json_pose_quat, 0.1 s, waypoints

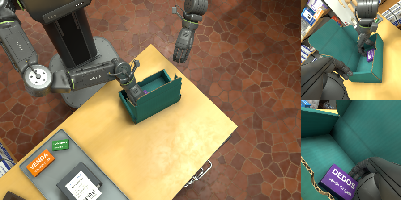R 524 93 16, 0 0 -100, 98 18 0, 55, tips 12 6 105, 18 73 105, 3 74 106, -11 72 103, -23 74 92. L 463 313 130, 11 -14 -98, -62 76 -17, 57, tips 12 -5 104, 18 -74 105, 4 -74 105, -11 -75 102, -23 -76 91. Base. Camera 914 -105 1184, -30 19 -94, 52 86 1
{"right": {"position": [0.524, 0.093, 0.016], "rotation": [0.001, 0.642, 0.767, 0.001], "gripper": 0.055, "thumb": [0.012, 0.006, 0.105], "index": [0.018, 0.073, 0.105], "middle": [0.003, 0.074, 0.106], "ring": [-0.011, 0.072, 0.103], "little": [-0.023, 0.074, 0.092]}, "left": {"position": [0.463, 0.313, 0.130], "rotation": [0.029, -0.335, 0.938, -0.083], "gripper": 0.057, "thumb": [0.012, -0.005, 0.104], "index": [0.018, -0.074, 0.105], "middle": [0.004, -0.074, 0.105], "ring": [-0.011, -0.075, 0.102], "little": [-0.023, -0.076, 0.091]}, "base": [0.000, 0.000, 0.000]}

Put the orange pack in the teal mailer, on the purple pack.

{"right": {"position": [0.524, 0.093, 0.017], "gripper": 0.058, "thumb": [0.012, 0.004, 0.105], "index": [0.018, 0.074, 0.105], "middle": [0.003, 0.075, 0.106], "ring": [-0.011, 0.075, 0.103], "little": [-0.023, 0.076, 0.091]}, "left": {"rotation": [0.030, -0.338, 0.937, -0.084], "thumb": [0.012, -0.004, 0.104], "ring": [-0.011, -0.074, 0.102]}}
